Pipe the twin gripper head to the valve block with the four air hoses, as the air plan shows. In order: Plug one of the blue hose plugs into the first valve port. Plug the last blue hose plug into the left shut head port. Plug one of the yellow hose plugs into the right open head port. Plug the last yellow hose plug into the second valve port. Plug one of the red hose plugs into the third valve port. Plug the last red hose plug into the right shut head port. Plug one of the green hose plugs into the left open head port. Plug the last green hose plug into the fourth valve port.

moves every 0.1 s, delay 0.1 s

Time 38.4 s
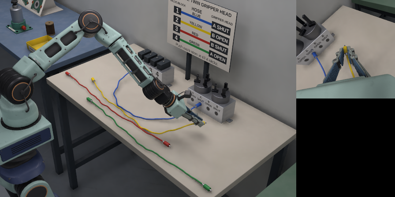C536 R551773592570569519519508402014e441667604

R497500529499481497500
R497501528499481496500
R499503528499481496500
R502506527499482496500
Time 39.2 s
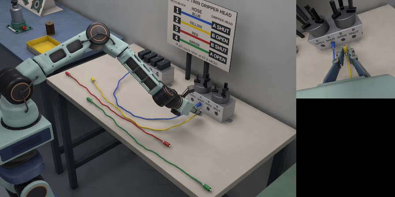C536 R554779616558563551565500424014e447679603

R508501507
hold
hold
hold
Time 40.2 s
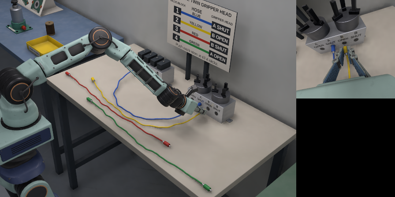C536 R558780619559563551566500425014e448683602

R505500504500501500500
R505500505
R504500505
R505499505
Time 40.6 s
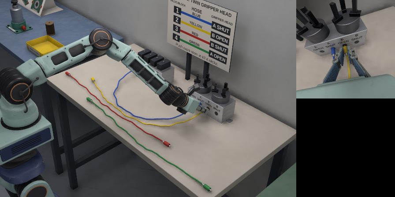C536 R560780621559563550565500424014e449685602

R507499506
R508499507
R509499508
R510499509
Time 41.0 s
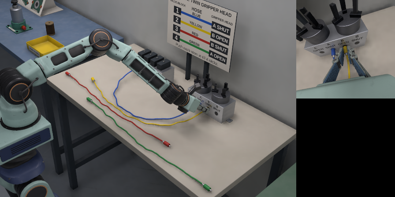C536 R560779621558564550565500424014e449685601

R510499509
hold
hold
R505499505
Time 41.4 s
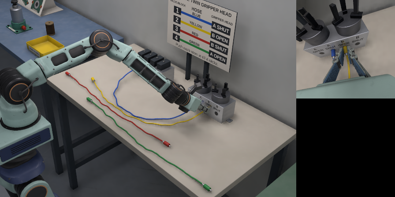C536 R561780622558564550565500424014e450686601

R503499502
R501499501
R500499500
R500499500
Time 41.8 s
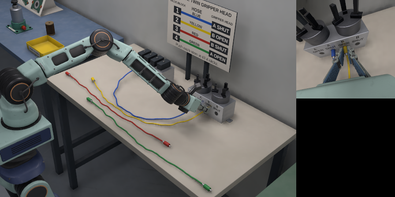C536 R561780622559563550565500424014e449686602

hold
hold
R500499500500500500521
hold
hold
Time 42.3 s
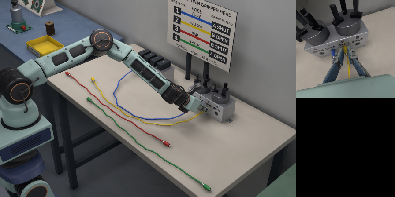C536 R561779622559563550565500424018e449685602

R499501499
hold
hold
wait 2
R494491496
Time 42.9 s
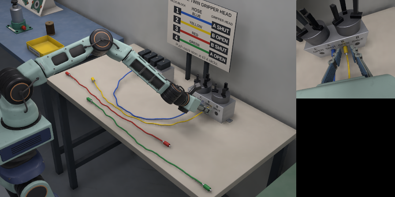C536 R561779622559563550565500424035e449685602

R486482492
R475475493501498500500
R465476498501496501500
R458483509500494503500
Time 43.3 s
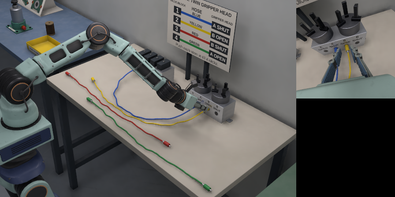C536 R555773620559563551566500425035e446677603

R455493520500491504500
R454500526501489504500
R454501527501489504500
R454501528500488504500
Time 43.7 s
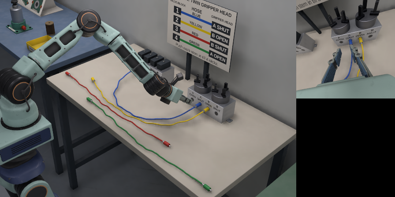C536 R536768626550564558574504433035e438667607

R454502528500487504500
R454502528500487504500
R454502527499487504500e483492510
R454501527499487503500
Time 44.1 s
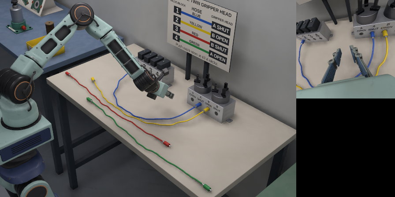C536 R516769638535566566584508447035e431661610

R454501528500486502500
R454501528500486501500
R455502526499485501500
R454501528500485501500
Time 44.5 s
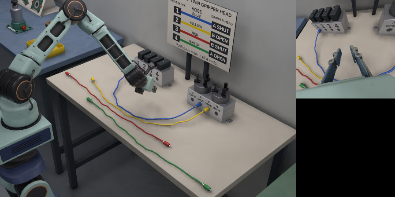C536 R496769650520568571593509464035e423658614

R455501527500485500500e483497509
R455501527500484499500e482499510
R455502526500484499500
R454501527501484498500
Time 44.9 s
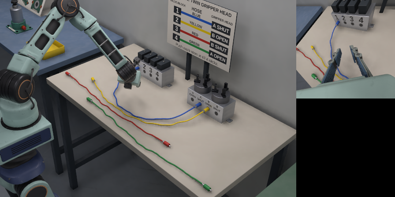C536 R476770662504568573599508487035e415656618

R454501527501484498500
R454501527501483498500
R455501527502483498500
R456501526502483498500e484503509
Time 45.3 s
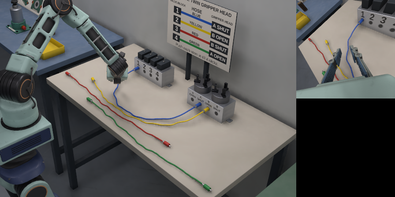C536 R455770674488567573599505511035e408655621

R456502526502484498500e483505510
R460508525502488498500e485507510
R467513523502492499500e488510510
R478516517
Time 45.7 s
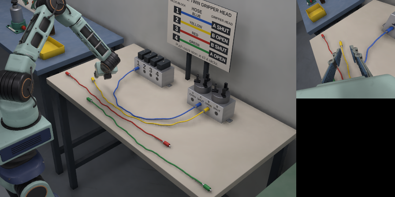C536 R436772685474566571594501533035e401657625

R489516511500499500500
R496510505
hold
hold
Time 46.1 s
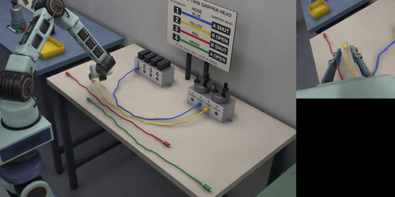C536 R430778691472566570593500537035e399662629

hold
R497506507
R493513515500499500492
R491517519
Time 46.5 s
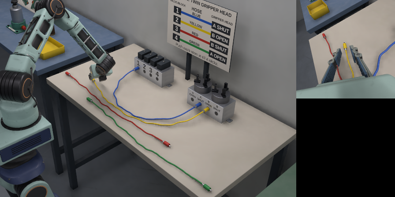C536 R429780693472566570593500537035e399662629

R492517519
R494514514
R495511509
R498505504
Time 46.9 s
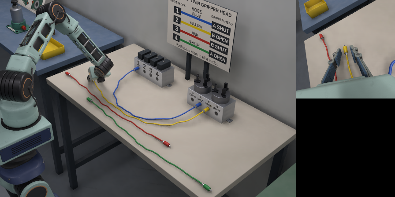C536 R426787700471566570592501538034e398669632

hold
hold
R500500500500500500472
hold
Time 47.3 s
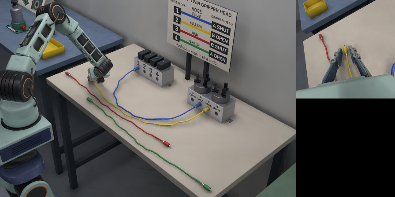C536 R425787701471566570593500538025e398670633

hold
hold
hold
hold
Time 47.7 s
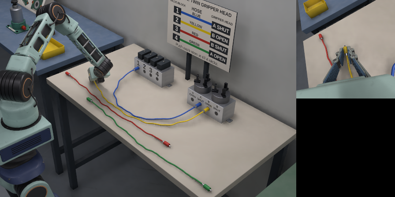C536 R425787701471566570593500538014e398670633

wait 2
R501489500500501500500
R503477500499503499500
R508471499496509498500
R513473499494514498500
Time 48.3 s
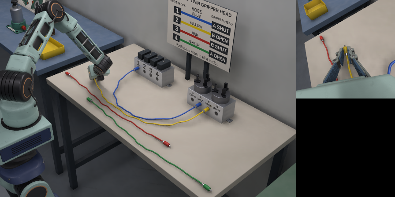C536 R426783701473566570593500536014e397666631

R519479498493517499500
R525485497493518499500
R527492497494518499500e489490496
R529496497495519499500e491495499
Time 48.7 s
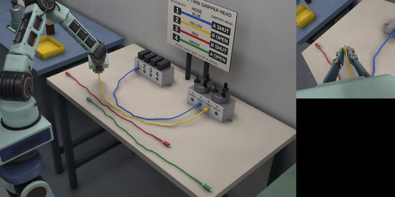C536 R434773700491573567599501513014e390655627

R529500497496519499500e495498500
R530500497497519500500e497500500
R530500496499519500500
R530501496500519499500
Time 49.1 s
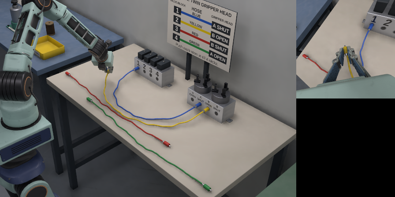C536 R447772698510578562599501484014e388654626

R530500496502519499500
R529500497503519498500
R530501497504519497500
R529502499504518497500
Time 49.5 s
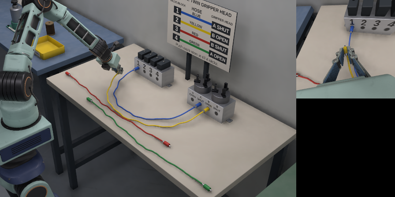C536 R460773697528576559590501457014e387656628

R529504500505518496500
R527506503506518495500
R526511509505516494500
R525515514504513495500
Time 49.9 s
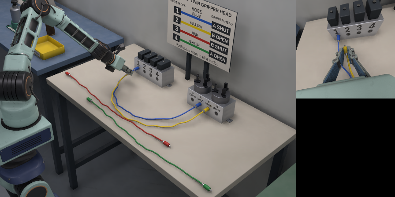C536 R473775697547570554575501434014e383665633

R522513515503508497500
R515507513
R508502507
R502501503500500500500
